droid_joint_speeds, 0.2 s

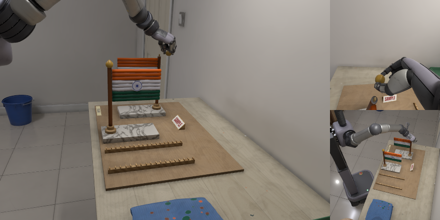R joints 138 29 17 92 78 47 -36, 626 -294 1086, 49 12 -86, 27 -96 2, 11, tips 12 22 104, 13 54 106, 6 37 58, -9 35 51. Torso joints 837. Base. Camera -284 -854 1257, 79 49 -37, 54 -84 6

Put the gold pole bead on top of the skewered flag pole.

[0.15, -0.07, 0.07, 0.27, 0.03, 0.13, 0.15, 1.00, 0.000, 0.000, 0.000, 0.000, 0.000, 0.000, 0.000, 0.000, 0.000, 0.000, 0.000, 0.000, 0.000, 0.000, 0.000, 0.00]
